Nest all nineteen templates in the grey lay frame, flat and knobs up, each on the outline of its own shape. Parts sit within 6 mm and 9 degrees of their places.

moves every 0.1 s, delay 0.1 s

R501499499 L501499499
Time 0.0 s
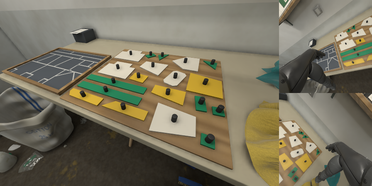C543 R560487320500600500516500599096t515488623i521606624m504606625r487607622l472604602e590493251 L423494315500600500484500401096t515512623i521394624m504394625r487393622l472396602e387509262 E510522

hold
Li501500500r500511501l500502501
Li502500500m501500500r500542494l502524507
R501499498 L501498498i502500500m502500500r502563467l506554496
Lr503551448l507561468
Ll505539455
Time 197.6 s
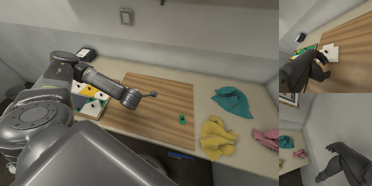C552 R649496248500600500589500546096t515488623i521606624m504606625r487607622l472604602e618508189 L498635338499600500521501402026t515474624i524433626m506432626r490460566l479461560e438573347 E533552

L573499482499518499500e569508508
L574499482500519499500
L574499481500519499500
L573499481500518499500e563503493
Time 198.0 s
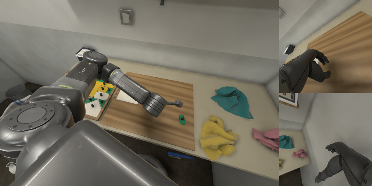C552 R649496248500600500589500546096t515488623i521606624m504606625r487607622l472604602e618509189 L529635331498600500494500400026t515474624i524433626m506432626r490460566l479461560e464576349 E533552

L573499480500518498500e560499490
L571501481500518498500e555498487
L561505484500516499500e546500486
L549508488500512499500e536502486
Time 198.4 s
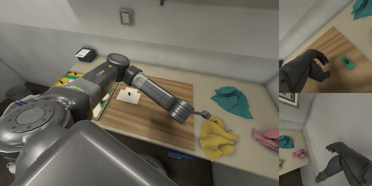C552 R649496248500600500589500546096t515488623i521606624m504606625r487607622l472604602e618509189 L553635324499600500474500404026t515474624i524433626m506432626r490460566l479461560e485576345 E533552

L529509493500507499500
L513506497
L501504500500501499500
hold
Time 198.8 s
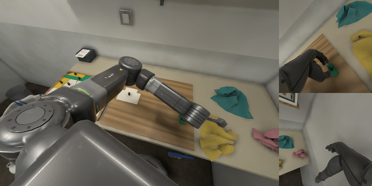C552 R648496248500600500589500546096t515488623i521606624m504606625r487607622l472604602e618508189 L564638322499600500465500406026t515474624i524433626m506432626r490460566l479461560e490577342 E533552

hold
L499499500
hold
hold
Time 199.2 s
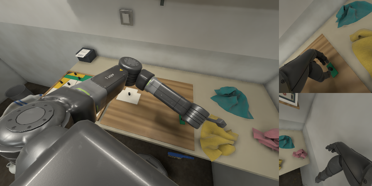C552 R649496248500600500589500546096t515488623i521606624m504606625r487607622l472604602e618508189 L564639322500600500465500406026t515474624i524433626m506432626r490460566l479461560e491577342 E533552

hold
L497499500
hold
L497499500
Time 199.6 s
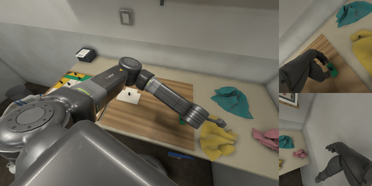C552 R649496248500600500589500546096t515488623i521606624m504606625r487607622l472604602e618508189 L564639322500600500465500406026t515474624i524433626m506432626r490460566l479461560e490577342 E533552

hold
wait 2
L500507499t500496500i500506499m500506499
L500515498
L500518498t500496500i500506500m500506500
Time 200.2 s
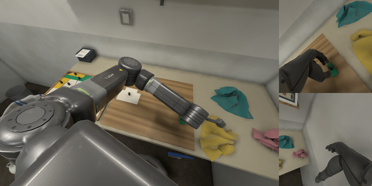C552 R649496248500600500589500546096t515488623i521606624m504606625r487607622l472604602e618508189 L564640321500600500465500406022t515472624i524436625m506435625r490460566l479461560e490578341 E533552

L499513499t500496500i500504500m500504500
L500506500i500504500m500504500
Lt500496500i500505500m500505500
Lt500496500i500504500m500505500
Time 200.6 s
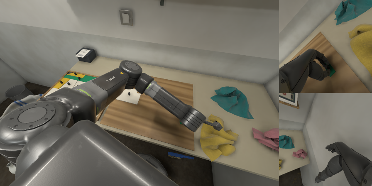C552 R649496248500600500589500546096t515488623i521606624m504606625r487607622l472604602e618508189 L564645321500600500465500406011t515468624i524442625m506441625r490460566l479461560e490581341 E533552

Lt500496500i500505500m500505500
Lt500501500i500505500m500500499
Lt500497499i499501499m500502499
Lt501490497i499502498m500504498r500499499l500500499
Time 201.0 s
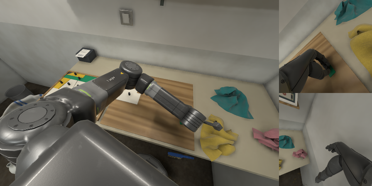C552 R649496248500600500589500546096t515488623i521606624m504606625r487607622l472604602e618508189 L564645321500600500465500406008t515468625i524446626m506443625r490460566l479461560e490581341 E533552

L499498500t501487496i499502498m500505498r500500497l501500497
L498493500t501489497i499504499
L497485501m499505498r500500497l501500497
L488475504500498500500r500500497l500500497e494486508
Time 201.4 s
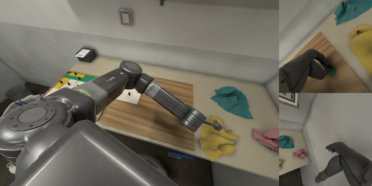C552 R649496248500600500589500546096t515488623i521606624m504606625r487607622l472604602e618508189 L564644321500600500465500406006t515465624i524445625m507444625r491460563l479461557e490580341 E533552

L477469509500495500500e484483513
L457475515500491500500i499505498r500500497l500500498e469487516
L442487520500487500500t501490497m500506497r500500497l500499498e456494516
L431496523500485501500t501488496i499506497m500507497l500499498e446498515
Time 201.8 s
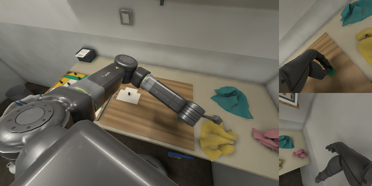C552 R649496248500600500589500546096t515488623i521606624m504606625r487607622l472604602e618508189 L550634326500600500475500403005t515465624i524445625m506444625r491460559l479461554e479575347 E533552

L429499523500484501500t501487496r499499498l500499498e442498512
L429500523500484501500e438497508
L428500522500484501500l500499499e436496503
L427500521500484501500i498506498r500499499e433493499
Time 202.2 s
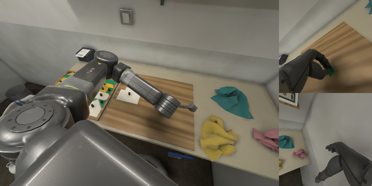C552 R649496248500600500589500546096t515488623i521606624m504606625r487607622l472604602e618508189 L527634333500600500493500400005t515465624i524446625m506444625r490459557l479460552e456574350 E533552

L428500519500484500500t501488496i498505498l500499499e432490494
L428500518500484500500t501487496i498506498r500499499l500499499
L428500517500484501500t500491498i499504499m500505498r500499499
L427500516501484501500r500498499
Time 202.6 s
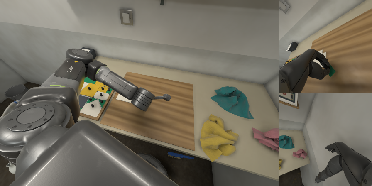C552 R649496248500600500589500546096t515488623i521606624m504606625r487607622l472604602e618509189 L501634340500600500514500401005t515465624i523445625m506444625r490458556l478458551e430570345 E533552

L428499515501485501500t500490497i499505498m500506497
L427500512500485501500
L428500510500484501500t501489496m499507497
L427500509500484501500t501488496i499505498
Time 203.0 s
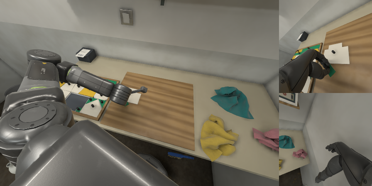C552 R649496248500600500589500546096t515488623i521606624m504606625r487607622l472604602e619509189 L473634346499600501533501406005t515465624i524445625m507444625r490457556l478458551e405562332 E533552

L428499508501484501500
L427499506501484501500t501487496
L427499504501484500500e460472442
L427499503501485500500t500491497i499504499m500505497
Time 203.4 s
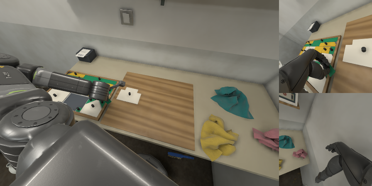C552 R649496248500600501589500546096t515488623i521606624m504606625r487607622l472604602e619509189 L446634348498600501552502415005t515465624i524445625m506444625r490457556l478458551e388552312 E533552

L427499502501484500500
L428500500500484501500
L427500499500484501500t500490497
L427499498500485501500e491483455
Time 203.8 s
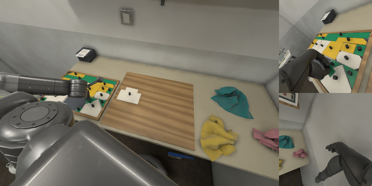C552 R649496248500600501589499546096t515488623i521606624m504606625r487607622l472604602e619509189 L418634348498600501569503427005t515465624i524445625m506444625r490457556l478458551e380543292 E533552

L426499497501484500500
L428500497501484500500i499505498m499506498
L431502496501485500500
L444509497501488501500
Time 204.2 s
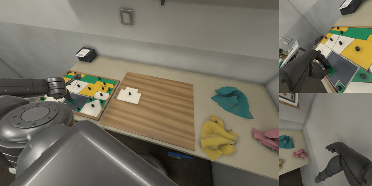C552 R649496248500600501589499546096t515488623i521606624m504606625r487607622l472604602e619508190 L390634347497600502582503443005t515465624i524446625m506444625r490457556l478458551e379538279 E533552

L461517498500492501500t501488496m500507497
L481519500500496501500t501486496i499505498
L493515501
L500507501t501487496
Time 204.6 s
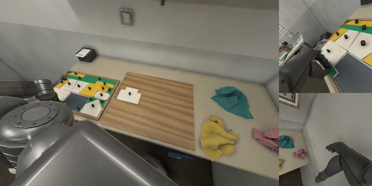C552 R649496248500600501589499546096t515488623i521606624m504606625r487607622l472604602e619508190 L376640346497600502587503451005t515465624i524446625m506444625r490457556l478458551e379539280 E533552

Lm500508496
hold
L501499500500500500500
hold
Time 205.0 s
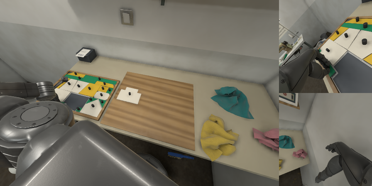C552 R649496248500600500589499546096t515488623i521606624m504606625r487607622l472604602e619508190 L376641346497600502587504451005t515465624i524446625m506444625r490457556l478458551e379539281 E533552

L501499501500501500500
L501499500500502501500
L502499500
L502499500499502501500
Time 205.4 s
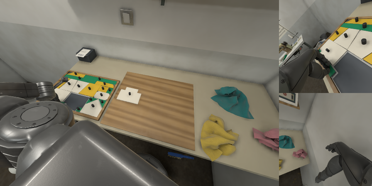C552 R649496248500600501589499546096t515488623i521606624m504606625r487607622l472604602e619508189 L376641346496600502586504450005t515465624i524446625m507444625r490457556l478458551e379539280 E533552

hold
hold
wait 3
L502500501
hold
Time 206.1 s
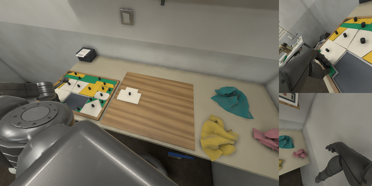C552 R649496248500600500589499546096t515488623i521606624m504606625r487607622l472604602e619508190 L377641346496600501586504449005t515465624i524446625m507444625r490457556l478458551e379539281 E533552

hold
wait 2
L502501500500499500500
L502504500
L501506501
